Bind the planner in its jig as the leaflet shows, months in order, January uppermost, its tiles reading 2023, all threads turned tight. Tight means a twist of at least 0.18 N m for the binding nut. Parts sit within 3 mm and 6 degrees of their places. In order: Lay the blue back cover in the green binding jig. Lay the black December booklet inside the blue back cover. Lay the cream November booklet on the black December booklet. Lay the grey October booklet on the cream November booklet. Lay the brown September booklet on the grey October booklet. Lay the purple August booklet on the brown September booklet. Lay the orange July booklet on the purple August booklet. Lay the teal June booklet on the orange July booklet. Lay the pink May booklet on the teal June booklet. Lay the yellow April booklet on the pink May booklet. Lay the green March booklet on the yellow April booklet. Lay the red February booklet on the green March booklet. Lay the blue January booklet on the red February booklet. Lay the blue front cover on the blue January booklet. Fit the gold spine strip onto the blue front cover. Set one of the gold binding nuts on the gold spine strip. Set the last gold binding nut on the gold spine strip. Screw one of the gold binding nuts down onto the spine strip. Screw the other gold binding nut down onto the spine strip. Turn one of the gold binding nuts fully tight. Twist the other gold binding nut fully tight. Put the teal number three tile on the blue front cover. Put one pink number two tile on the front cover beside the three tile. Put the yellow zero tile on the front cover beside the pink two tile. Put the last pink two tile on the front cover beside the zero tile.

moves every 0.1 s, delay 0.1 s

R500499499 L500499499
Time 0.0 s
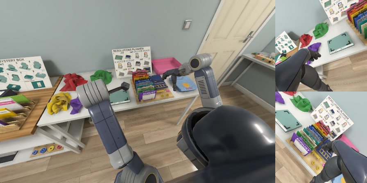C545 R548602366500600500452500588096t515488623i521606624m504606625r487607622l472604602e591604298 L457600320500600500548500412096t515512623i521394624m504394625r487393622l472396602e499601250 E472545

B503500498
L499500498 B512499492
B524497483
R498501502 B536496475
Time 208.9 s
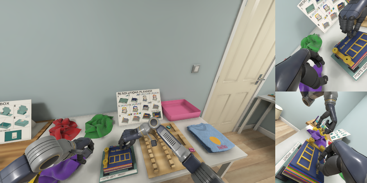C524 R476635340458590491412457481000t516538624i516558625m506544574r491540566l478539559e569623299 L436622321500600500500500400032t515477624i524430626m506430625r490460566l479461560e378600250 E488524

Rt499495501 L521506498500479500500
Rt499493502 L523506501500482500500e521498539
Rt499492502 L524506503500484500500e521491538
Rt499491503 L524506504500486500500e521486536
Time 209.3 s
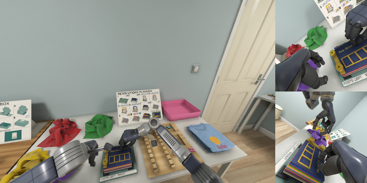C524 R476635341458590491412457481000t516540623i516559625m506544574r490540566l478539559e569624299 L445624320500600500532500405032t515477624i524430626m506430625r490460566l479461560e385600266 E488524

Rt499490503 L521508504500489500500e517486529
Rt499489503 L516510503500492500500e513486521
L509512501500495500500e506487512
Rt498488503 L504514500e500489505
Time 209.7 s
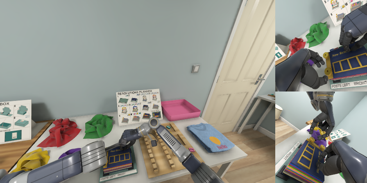C524 R476635341458590491412457481000t516540623i516559625m506544574r490540566l478539559e568624299 L454628322499600500548501413032t515477624i524430626m506430625r490460566l479461560e393594279 E488524

Rt498487503 L501512500e497496500
Rt498486503 L500509499e498501498
L500506499
Rt499485503 L500503499
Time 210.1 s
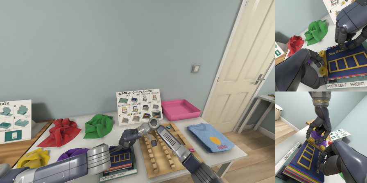C524 R476635341458590491412457481000t515539623i516559625m506544574r490540566l478539559e569624299 L455634322500600500550500413032t515477624i524430626m506430625r490460566l479461560e393591280 E488524

L500501500
Rt499484503
Rt498484503
Rt498483503
R499506499
R499509499t498483503
R500511499t498482503
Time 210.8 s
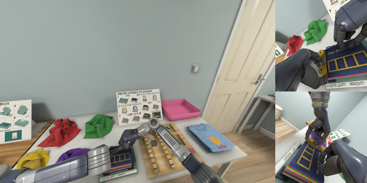C524 R476635341458590491412457481000t515537624i516559625m506544574r490540566l478539559e568624299 L455635323500600500550500413032t515477624i524430626m506430625r490460566l479461560e393592280 E488524

R500512499
R499512499t499481504
R498513499t499479504 L499500500
R498513499
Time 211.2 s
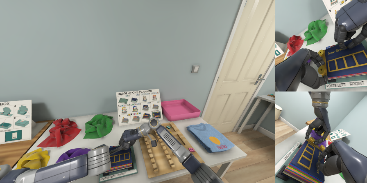C524 R476635341457590492412456481000t515539623i516559625m506544574r490540566l478539559e568624299 L455635323500600500550500413032t515477624i524430626m506430625r490460566l479461560e393592280 E488524

Rt498476504
Rt498475504
Rt498474504
Rt498473504
Rt498472504 Li500501500
R498514498 L500499500t501495499i499503499m500503499r500500499l500500499
Rt497471504 L500498500t500497500i500504500m500503500r499500500l500500499
L500498500t500496500i500505500m500505500l500500499
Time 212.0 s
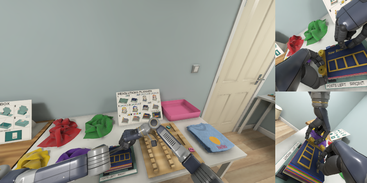C524 R476635341457590492412456481000t516540623i516559625m506544574r490540566l478539559e568624299 L455634323500600500550500413029t515475624i524431625m506431625r490460566l479461559e393592281 E488524

Rt497470504 Lm500504500l500500501
Rt497469504 Lt500497500i500504500m500505500
Lt500497500i500503500
Rt497468503 Lt500499500i500501500m501500500
